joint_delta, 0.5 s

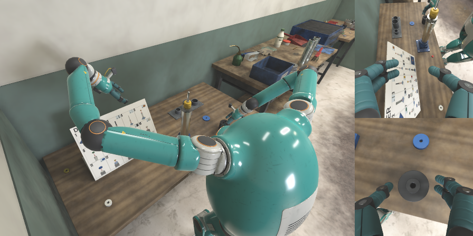R joints 94 84 -118 127 -147 29 -21, 424 -262 72, 43 26 -87, 48 -88 -2, 87, tips 0 -53 146, 12 52 147, -12 51 146. L joints 91 88 -60 69 -44 96 -162, 495 368 410, 4 -64 -77, -100 -8 1, 57, tips 0 37 136, 12 -37 137, -12 -37 137. Torso joints 464. Base. Camera -243 507 921, 65 -38 -66, -47 -88 5

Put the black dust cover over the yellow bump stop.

R425488557480475506500501t500500500i500501500m500500500 L500500500500500500500499t500500500i500500500m500500500
